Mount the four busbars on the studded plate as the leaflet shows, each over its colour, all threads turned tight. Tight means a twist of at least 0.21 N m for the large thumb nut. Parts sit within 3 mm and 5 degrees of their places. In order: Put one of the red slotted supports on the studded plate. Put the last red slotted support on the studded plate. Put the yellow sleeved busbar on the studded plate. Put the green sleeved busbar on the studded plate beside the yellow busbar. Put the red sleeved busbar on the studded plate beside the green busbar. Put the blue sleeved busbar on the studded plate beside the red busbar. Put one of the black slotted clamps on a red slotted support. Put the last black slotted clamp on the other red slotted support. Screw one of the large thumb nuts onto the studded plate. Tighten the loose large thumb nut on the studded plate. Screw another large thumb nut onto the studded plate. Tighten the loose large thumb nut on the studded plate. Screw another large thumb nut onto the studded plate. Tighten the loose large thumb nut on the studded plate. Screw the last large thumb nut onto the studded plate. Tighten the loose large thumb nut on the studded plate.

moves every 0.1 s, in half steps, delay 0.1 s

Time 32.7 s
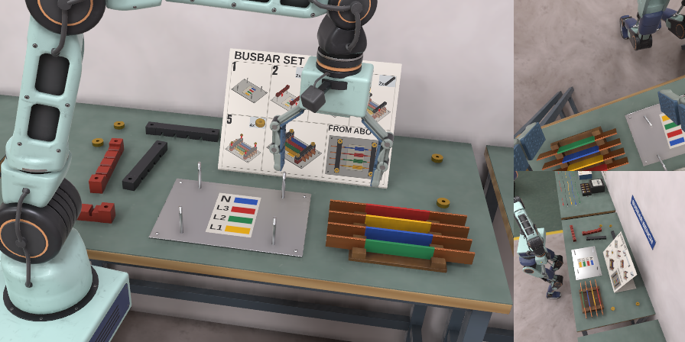C534 R529637448500600500403500526138e443562434

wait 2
R500502500e500492500
Re502482501
Re503474500
Re503470500
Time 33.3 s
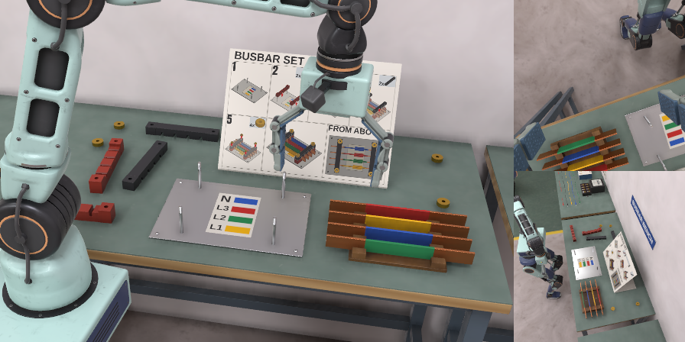C534 R529637448500600500403500526138e443559434

Re503466500
Re506464499
Re506462499
Re506462499
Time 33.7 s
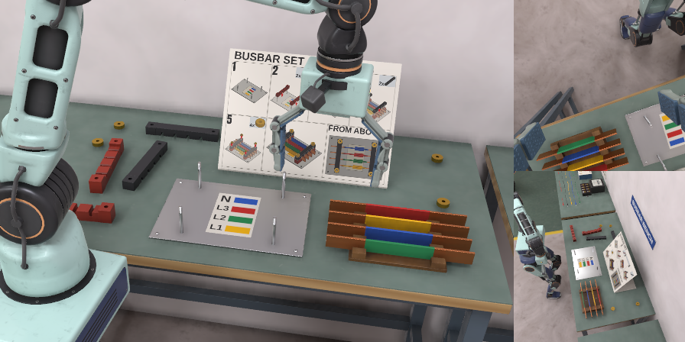C534 R529637448500600500403500526138e444551434

Re506464499
Re506470499
R500498500e504476501
Re503482500
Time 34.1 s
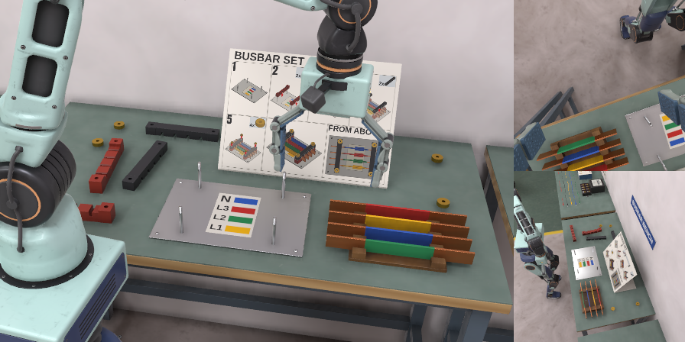C534 R529637448500600499403500526138e446545434

hold
hold
hold
hold
hold
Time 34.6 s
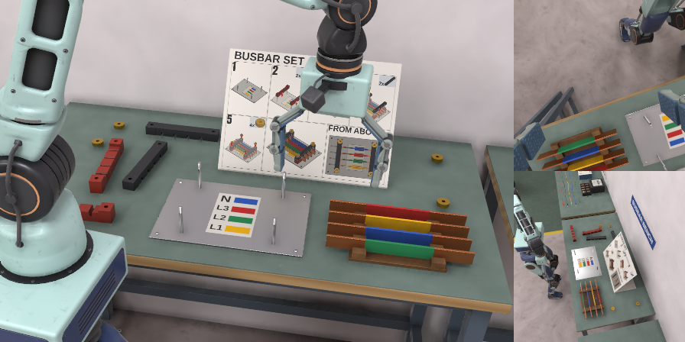C534 R529637448500600500403500526138e446544434

B507497500
B521491500
B536485500
B545481500
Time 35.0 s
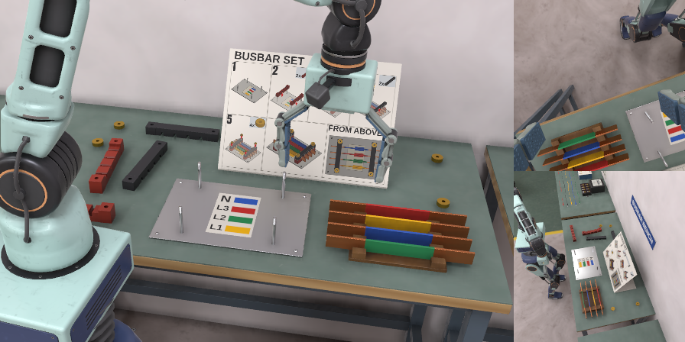C534 R534637455500600500403500526138e451544440

B547480500
B544481501
R500500500 B533485501
B519492500
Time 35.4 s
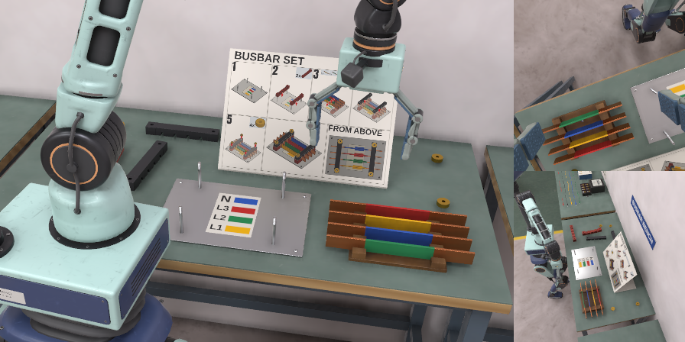C534 R547637471500600499403500526138e464544456

hold
hold
hold
hold
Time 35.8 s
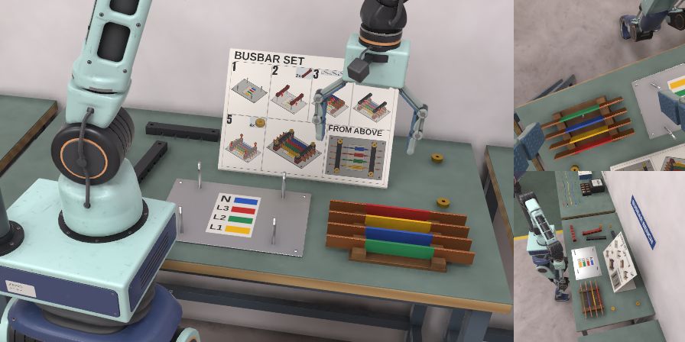C534 R547637472500600500403500526138e464544457

hold
hold
R487508522500504500460
R470518550500508500460
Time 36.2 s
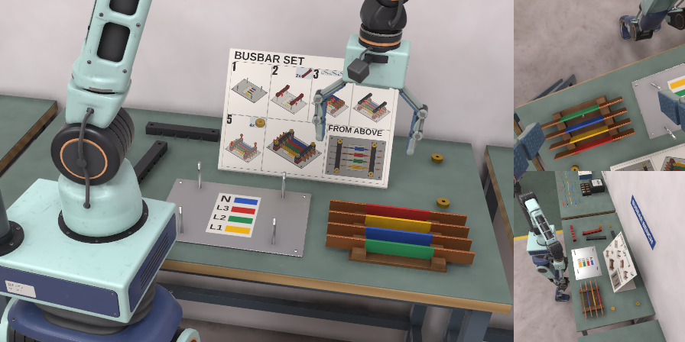C534 R547638473500600500404500527138e464544458

R452526576500512500460
R441530588500516500460
R433536595500520500460
R429538602500522500460
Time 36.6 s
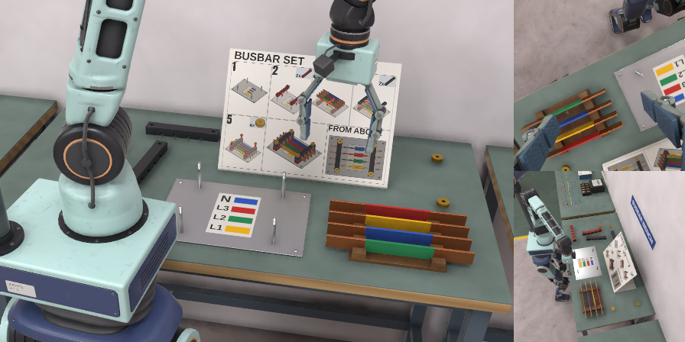C534 R535644492500600499408501538092e459542462

R426538599502524501460
R425538594502526501467
R422540590502530501500
R416542592502532501500
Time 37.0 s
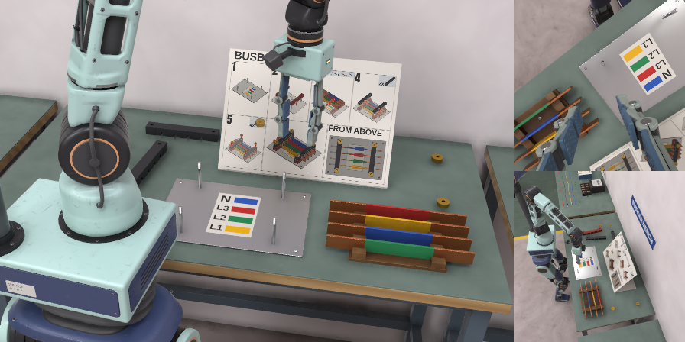C534 R518653513500600499417501556044e457542466

R416540585502532501500
R411542582502532501500
R407544577502534501500
R402544570502534501500
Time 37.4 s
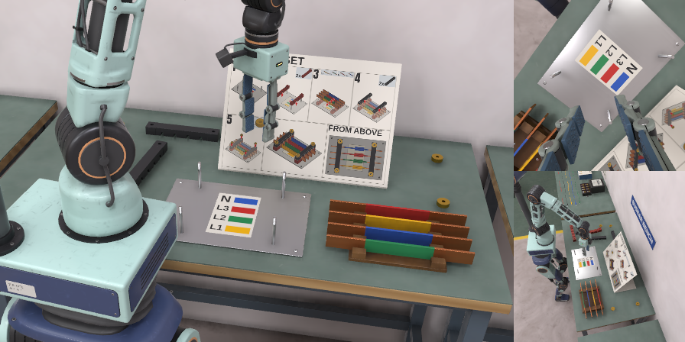C534 R499662531500600499433501574044e458543472

R396544561502534501500e507508529
R393544552502534501500
R390546538502534501500
R384546526502534501500
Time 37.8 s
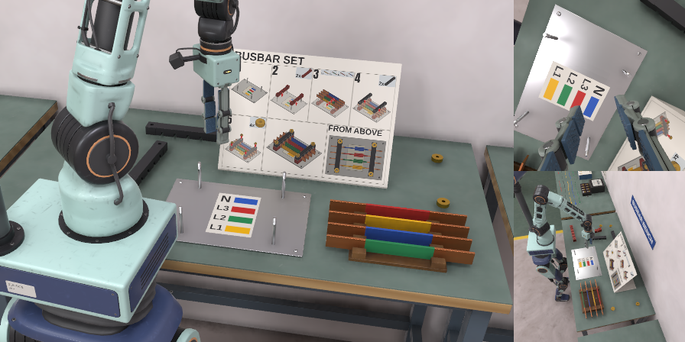C534 R476672542501600499453501588044e458545479

R382544508502534501500
R383540493502534501500
R382538476500532503500
R383538465500530503500
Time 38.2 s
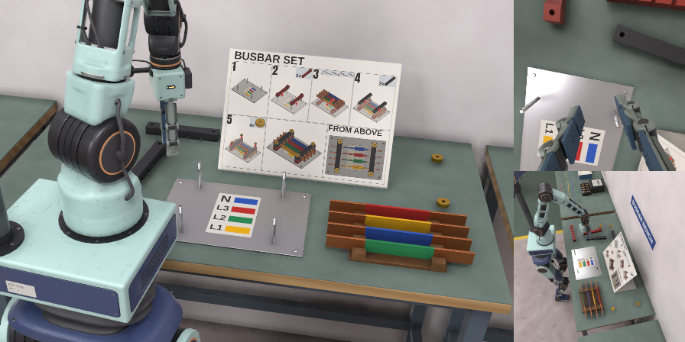C534 R450682542501600500476501597044e452545485

R386536457502530501500
R386536457500528500500
R386536457499526502500
R391536458500524503500e461510531
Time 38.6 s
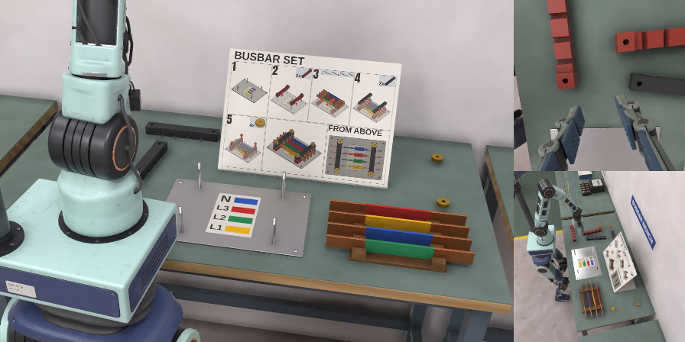C534 R425690532501600500497500600044e442546489

R397534459500520503500
R409530463499516502500
R426530473499512502500
R446528479499508502500
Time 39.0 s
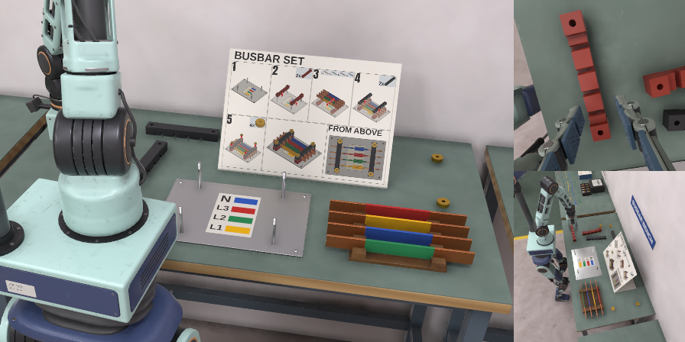C534 R405697525501600500509500600044e431549496

R469522488499506502500
R485518494
hold
hold
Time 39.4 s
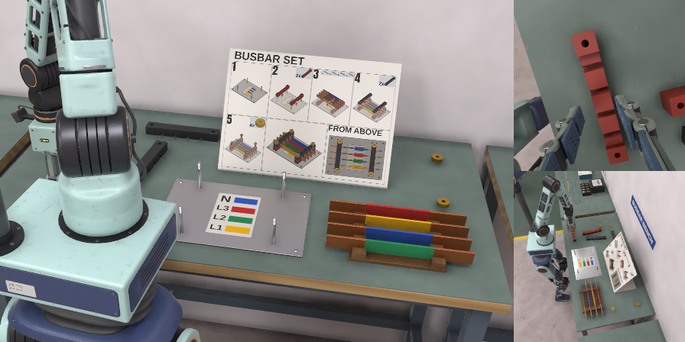C534 R401701523501600500511500599044e427551499

R500500500
hold
R502506501
R504526505
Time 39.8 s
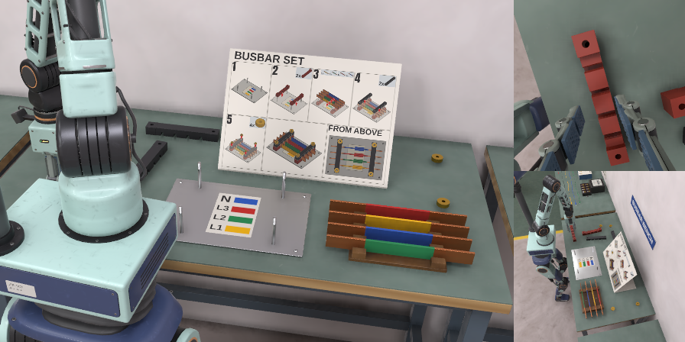C534 R401701523500600500511500599044e426551499

R504548508
R503552507500498500500
R500540503
R500520500502500501500
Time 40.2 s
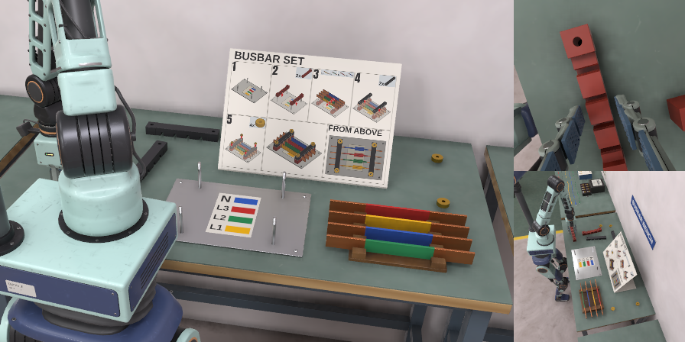C534 R401711524500600499511501599044e420557508

hold
hold
R500500500500500500472
hold
